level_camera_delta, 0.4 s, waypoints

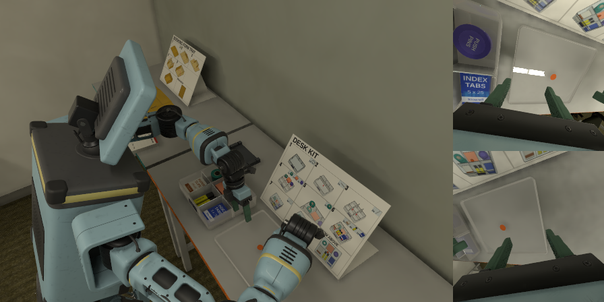R 116 914 556, -15 96 22, 51 26 -82, 70. L -2 918 743, 13 97 -22, 51 -26 -82, 70. Base. Camera 1012, -4 65 76, 100 6 0

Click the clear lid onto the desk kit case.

R499562507501500500500 L500560500500499500500
